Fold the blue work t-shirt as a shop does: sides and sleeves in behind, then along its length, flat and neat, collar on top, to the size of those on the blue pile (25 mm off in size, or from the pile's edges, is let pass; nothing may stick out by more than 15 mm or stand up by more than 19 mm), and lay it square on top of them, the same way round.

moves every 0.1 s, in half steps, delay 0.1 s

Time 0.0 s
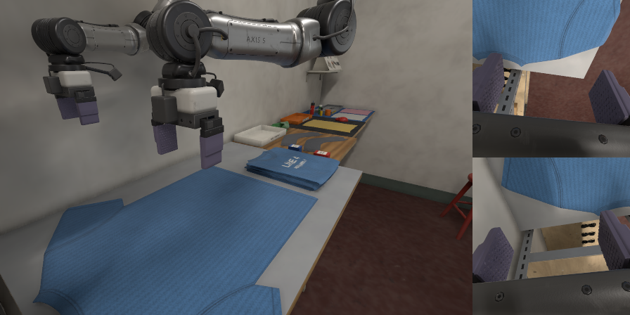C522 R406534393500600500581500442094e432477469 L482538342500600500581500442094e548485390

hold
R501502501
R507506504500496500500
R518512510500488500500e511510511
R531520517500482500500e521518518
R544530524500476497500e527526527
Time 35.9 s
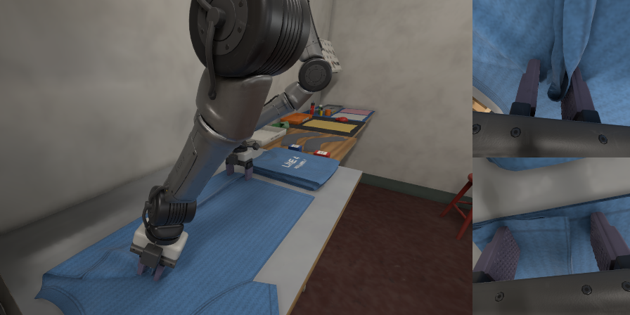C522 R505608466503600498581497442078e565509452 L456606346466594504593534488026e506492321

L503470506499500482500
L499470513499500479500
L492474517497498480500
L487478524497498480496
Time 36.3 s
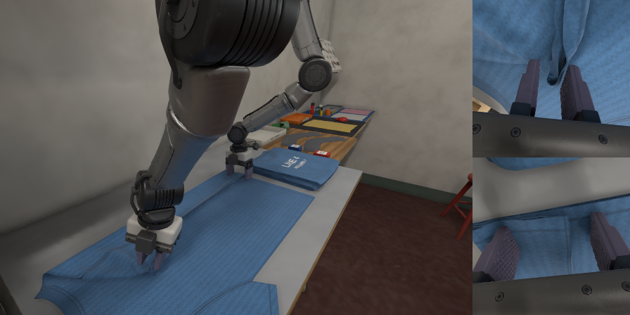C522 R505608466503600498581497442078e564509452 L456600348480598502597520487026e500489311

L485484530499498482500
L479490533500498483492
L479496533499498484500e460524503
L475500531499498487497
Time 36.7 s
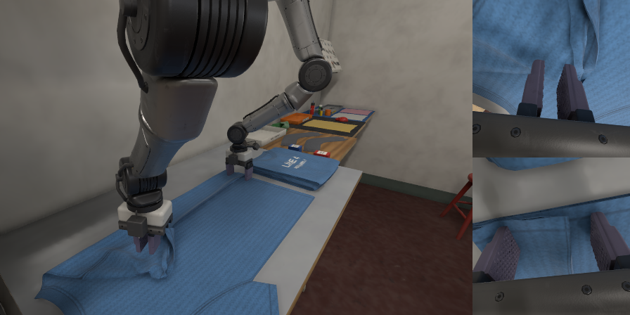C522 R505608466503600498581497442078e564509452 L453596355494600501599506489018e493492309

L479504527500498492500
L483508523500498494497
L487510518499500496500
L489508514
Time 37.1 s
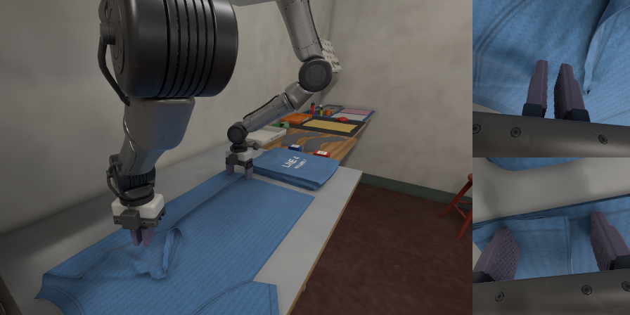C522 R505608466503600498581497442078e565509452 L448598360500600500600500490012e487497312

hold
hold
hold
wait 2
R500490500 L513498487500502500503
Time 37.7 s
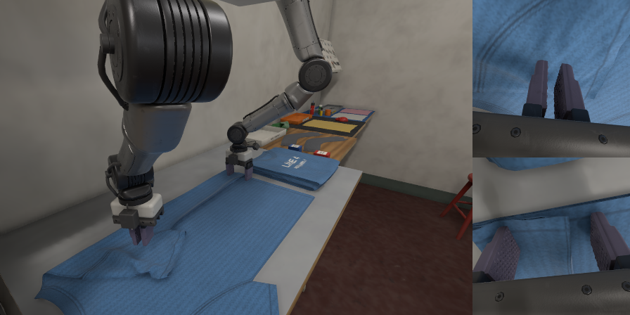C522 R505608466503600498581497442078e565509452 L447598362500600500599500490012e486498313

R500478500500500500497 L527498476500506500506
R503476497 L539498463500510500500e511474472
R504478496500500500495 L545498460500510500510e511470469
R510478493501500501500 L548498455500512500500
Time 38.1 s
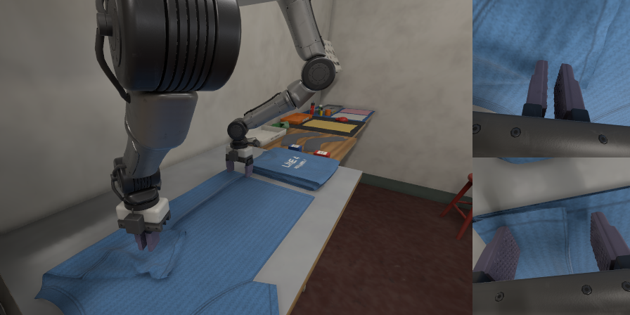C522 R505604466503600498581497442078e567508452 L454598356500600500599500485013e488495310

R517478489e525486483 L555498450500514500507
R527478482501500501496e531482480 L562498446500516500500
R534478477500500503489e535476481 L566500442500516500503
R545482472 L569500439500516500500
